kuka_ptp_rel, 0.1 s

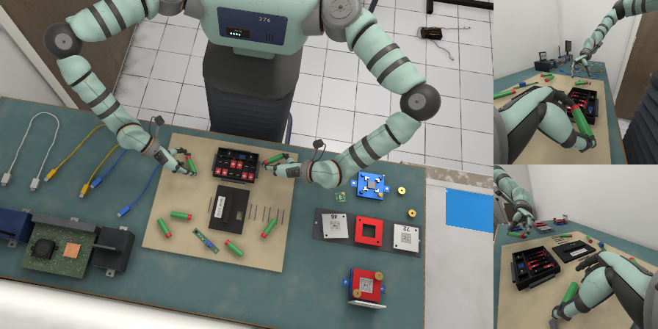R joints 82 68 -113 106 13 17 104, 420 -137 55, -36 56 -74, 84 54 1, 49, tips 13 -2 104, 13 82 105, 5 37 62. L joints 80 65 -109 102 -14 42 109, 371 124 71, -59 -45 -67, -58 81 -4, 38, tips 13 -5 105, 13 -75 105, 6 -37 56. Torso joints 266. Base. Camera 842 96 1200, -36 -4 -93, -17 99 2

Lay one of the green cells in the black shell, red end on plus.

R: GRIP(48.5)
L: PTP_REL {A1 -1.67, A2 0.96, A3 1.76, A4 2.56, A5 2.93, A6 -5.77, A7 0.74}
L: GRIP(23.0)
